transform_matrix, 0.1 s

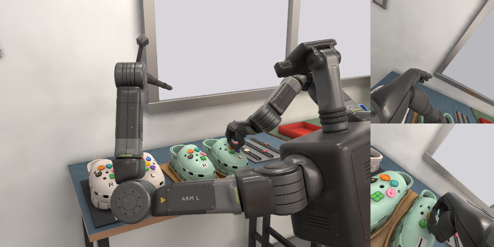R 477 -29 108, 34 -7 -94, 91 -22 35, 0, tips 17 41 106, 19 50 107, 7 45 64, -10 42 57, -22 42 52. L 566 232 357, 21 -90 -38, -98 -21 -3, 96, tips 15 12 123, 21 -106 124, 4 -106 125, -13 -107 122, -28 -104 102. Base. Camera -279 761 509, 76 -58 -27, -61 -79 -3
right matrix: 0.228 0.911 0.343 0.477 0.974 -0.215 -0.075 -0.029 0.006 0.351 -0.936 0.108; gripper: 0.000; thumb: 0.017 0.041 0.106; index: 0.019 0.050 0.107; middle: 0.007 0.045 0.064; ring: -0.010 0.042 0.057; little: -0.022 0.042 0.052
left matrix: 0.054 -0.977 0.208 0.566 -0.379 -0.213 -0.901 0.232 0.924 -0.030 -0.381 0.357; gripper: 0.096; thumb: 0.015 0.012 0.123; index: 0.021 -0.106 0.124; middle: 0.004 -0.106 0.125; ring: -0.013 -0.107 0.122; little: -0.028 -0.104 0.102
base: 0.000 0.000 0.000

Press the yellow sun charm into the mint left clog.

right matrix: 0.154 0.931 0.331 0.476 0.988 -0.143 -0.058 -0.036 -0.007 0.336 -0.942 0.128; gripper: 0.015; thumb: 0.016 0.024 0.107; index: 0.016 0.070 0.108; middle: 0.006 0.043 0.072; ring: -0.010 0.040 0.064; little: -0.022 0.040 0.057
left matrix: 0.054 -0.977 0.208 0.566 -0.379 -0.213 -0.901 0.232 0.924 -0.030 -0.382 0.357
